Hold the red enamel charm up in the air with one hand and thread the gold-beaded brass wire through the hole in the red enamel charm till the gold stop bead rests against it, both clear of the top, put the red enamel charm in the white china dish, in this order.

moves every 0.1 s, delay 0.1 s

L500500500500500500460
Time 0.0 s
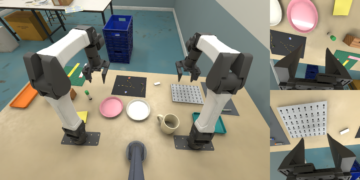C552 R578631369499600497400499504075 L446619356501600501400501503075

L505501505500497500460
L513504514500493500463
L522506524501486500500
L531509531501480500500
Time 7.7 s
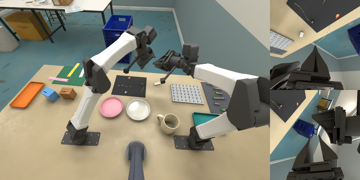C552 R525609384432531567451413491024 L514615384536585539445485582000

L504491499
R497498496501499501500
R498498497 L502491500502501498500
hold
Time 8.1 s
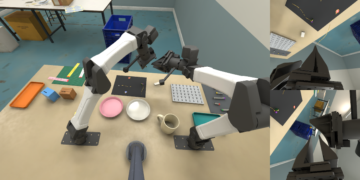C552 R524609383431530566453412491024 L515615384536585539448484584000

R498499498501499501497
R493508503499500502497
R488518508497500503500
R486523510497501503500
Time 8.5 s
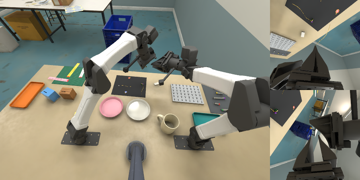C552 R521612385431529566455411492021 L515615384536585539448484584000

R486521509497501503500
R487513508499500503500
R488507509500500502500
R489505508501500501500
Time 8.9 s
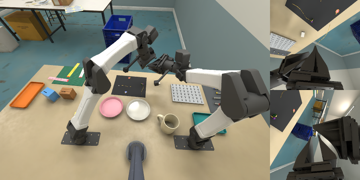C552 R518616387430527566458410493021 L515615384536585539448484584000

R490503507
R493500506
hold
hold
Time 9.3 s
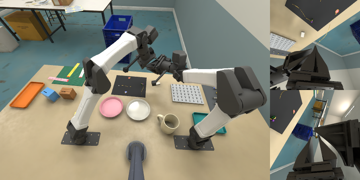C552 R516617389430527566458410493021 L515615384536585539448484584000

hold
R500494504497503505497
R503492505493505508500
R502493504494504507500
R501494503
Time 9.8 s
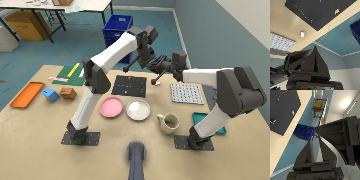C552 R516616389431528567464407501021 L515615384535585539447484584000

hold
R501495502501501501500
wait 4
R501495503
R502495503502502500500
hold
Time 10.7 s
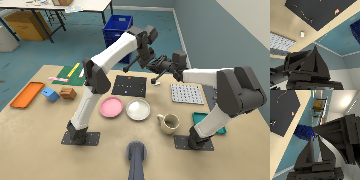C552 R516616389431528567464407502018 L515615384536585539447484584000

hold
R501495502
hold
hold
R501495502502500500497
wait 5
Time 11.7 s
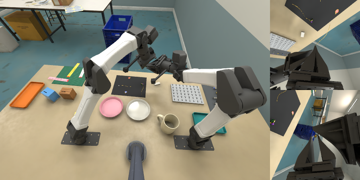C552 R516616390432528568464407502015 L515615384536585539447484584000

R501495502501501501497
hold
R501495502502500500497
R501495501502500500500
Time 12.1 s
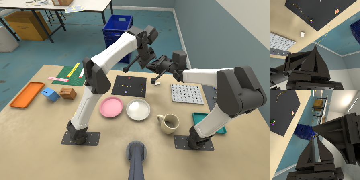C552 R516616390432528568464407502008 L515615384536585539447484584000

R500495502502500500497
hold
R501495502
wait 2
L502492500502501498524
